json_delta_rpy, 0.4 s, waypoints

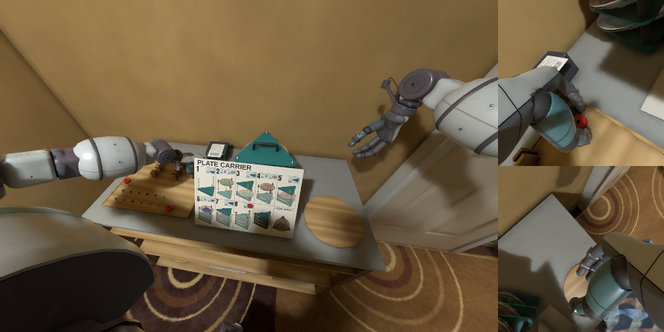R 748 -171 290, -34 63 -70, 30 -63 -71, 44, tips 22 26 153, 30 90 154, 6 90 154. L 577 507 30, 0 0 -100, -96 29 0, 35, tips 21 -31 153, 30 -85 154, 6 -86 154. Base. Head 22 46. Camera 120 30 708, 65 26 -72, 37 -93 0

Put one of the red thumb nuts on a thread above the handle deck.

{"right": {"position": {"x": 0.2, "y": 0.1, "z": 0.1}, "rotation": {"roll": 0.0, "pitch": -0.1, "yaw": 0.1}, "grip": 0.38, "thumb": {"thumb_x": -0.2, "thumb_y": 0.1, "thumb_z": 0.0}, "index": {"index_x": 0.0, "index_y": -0.1, "index_z": 0.0}, "middle": {"middle_x": 0.0, "middle_y": 0.9, "middle_z": -0.1}}, "left": {"position": {"x": 1.7, "y": 4.1, "z": -0.1}, "grip": 0.25, "thumb": {"thumb_x": 0.0, "thumb_y": -4.0, "thumb_z": 0.0}, "index": {"index_x": 0.0, "index_y": 2.3, "index_z": 0.0}, "middle": {"middle_x": 0.0, "middle_y": 4.0, "middle_z": 0.0}}, "base": {"forward": -0.3, "left": 0.5, "turn_left": 0.0}}
